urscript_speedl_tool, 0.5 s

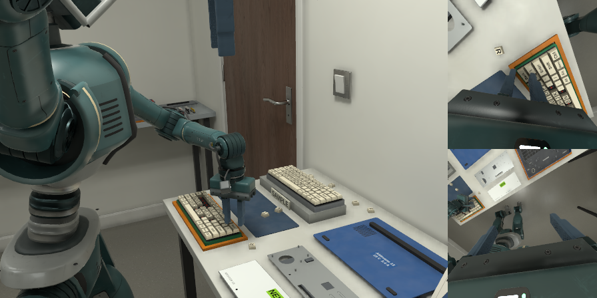R -6 48 600, 0 100 0, 10 0 -99, 110. L -5 542 1011, -1 100 0, -90 -1 43, 28. Base. Camera 599, -2 32 95, 100 6 0

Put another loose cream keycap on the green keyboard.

speedl(in_tool([0.000, 0.000, 0.000, 0.00, 0.00, 0.00]), a=5) # right
rq_move(0) # right
speedl(in_tool([0.053, -0.104, 0.054, 0.00, 0.00, -0.81]), a=5) # left
rq_move(190) # left
set_base([0.000, 0.000, 0.000])
